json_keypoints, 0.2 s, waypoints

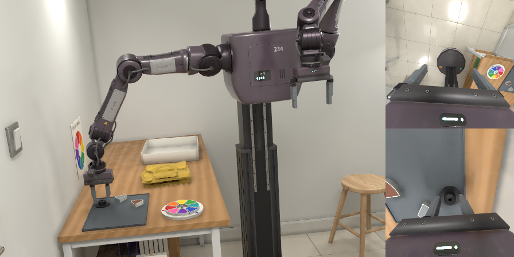R 19 -698 31, 0 0 -100, -13 -99 0, 44. L 372 55 403, 0 0 -100, 0 -100 0, 110. Base. Camera 1740 -552 678, -96 14 -22, 16 98 -8
{"right": {"points": [19.5, -697.8, 150.6, 23.4, -665.9, 30.6, 15.2, -729.5, 30.6]}, "left": {"points": [371.9, 54.3, 522.5, 371.6, -10.4, 402.4, 371.6, 119.6, 402.7]}, "base": [0.0, 0.0, 0.000]}

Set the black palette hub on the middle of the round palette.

{"right": {"points": [20.0, -698.1, 145.4, 23.7, -666.1, 25.5, 15.5, -729.7, 25.4]}, "left": {"points": [371.9, 54.6, 522.5, 371.7, -10.3, 402.5, 371.7, 119.7, 402.6]}}
